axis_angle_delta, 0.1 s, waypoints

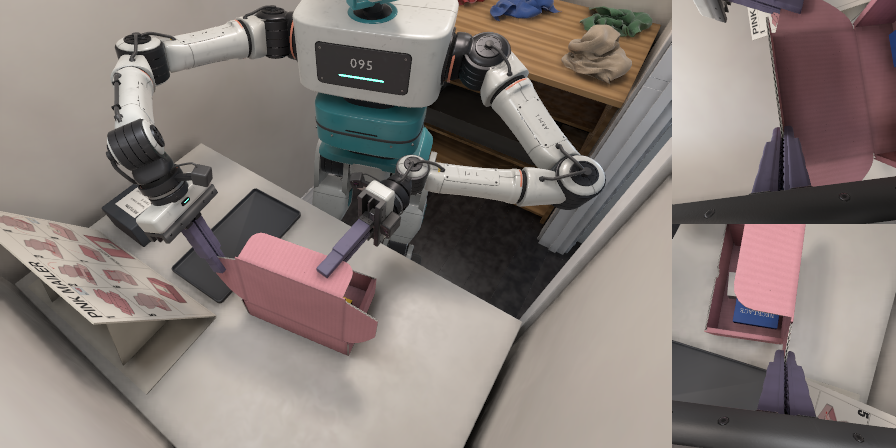R 590 -147 170, 14 32 -94, 99 -10 11, 2. L 569 59 216, 93 -36 -7, -7 0 -100, 2. Base. Camera 881 198 800, -56 -21 -80, -31 95 -3

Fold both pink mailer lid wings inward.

right position: -0.2 0.0 0.0; rotation: 0.36 -0.93 0.00 1.1; gripper: 0.3
left position: -0.2 0.1 -0.6; rotation: -0.09 -0.99 0.06 8.5; gripper: 0.4
base: 0.0 0.0 0.0
